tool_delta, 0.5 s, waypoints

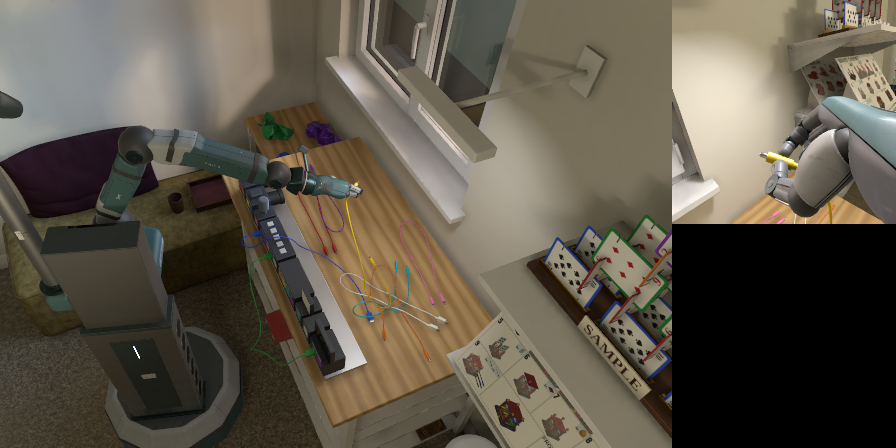R 98 1063 1072, 65 59 49, 72 -25 -65, 0, tips 18 34 107, 19 54 109, 6 45 63. Base. Camera 2351, 3 75 66, 100 -4 0

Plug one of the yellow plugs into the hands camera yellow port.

R522514487497504497499t501512493i504485489m500500500 B500500500
